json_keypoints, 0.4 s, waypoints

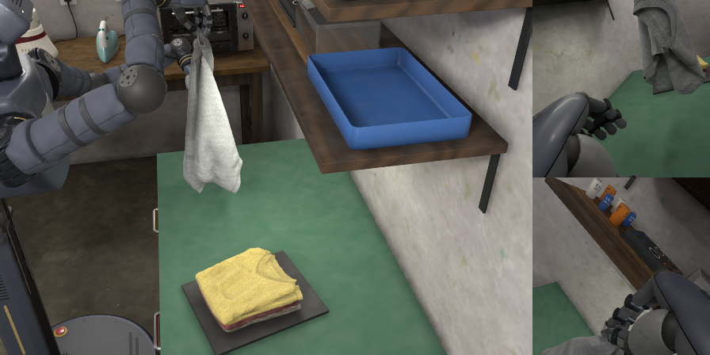R 509 66 1378, 28 12 -95, 86 40 31, 0, tips 15 37 125, 21 49 125, 7 49 126, -13 47 122, -28 49 109. L 513 358 1033, -6 -50 -86, -53 74 -40, 57, tips 15 -11 124, 21 -83 125, 4 -83 125, -13 -83 122, -28 -86 109. Base. Camera 387 -1309 1856, 17 81 -56, 98 -22 -2
{"right": {"points": [475.4, 51.4, 1491.8, 500.8, 61.9, 1374.5, 518.1, 69.9, 1380.7], "thumb": [14.7, 37.3, 124.6], "index": [21.3, 49.2, 125.3], "middle": [6.6, 49.3, 126.2], "ring": [-12.6, 47.0, 121.7], "little": [-27.6, 49.1, 109.0]}, "left": {"points": [519.7, 418.3, 1136.7, 491.9, 386.5, 1017.9, 533.2, 328.9, 1048.8], "thumb": [14.5, -10.6, 124.5], "index": [21.4, -82.6, 125.1], "middle": [3.7, -83.2, 125.0], "ring": [-12.6, -83.0, 121.6], "little": [-27.6, -85.5, 109.2]}, "base": [0.0, 0.0, 0.000]}

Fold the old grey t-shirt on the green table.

{"right": {"points": [478.0, 42.5, 1492.4, 501.0, 57.1, 1375.1, 516.8, 67.8, 1381.2], "thumb": [18.7, 69.9, 109.1], "index": [18.9, 31.0, 116.3], "middle": [4.9, 39.5, 120.3], "ring": [-12.6, 46.5, 121.6], "little": [-27.5, 49.1, 108.9]}, "left": {"points": [531.0, 419.7, 1128.0, 488.8, 380.1, 1015.9, 538.3, 326.7, 1043.1], "thumb": [14.6, -10.3, 124.5], "index": [21.3, -82.8, 125.1], "middle": [3.8, -83.4, 125.0], "ring": [-12.5, -83.1, 121.6], "little": [-27.5, -85.5, 109.2]}, "base": [0.1, 0.0, 0.000]}
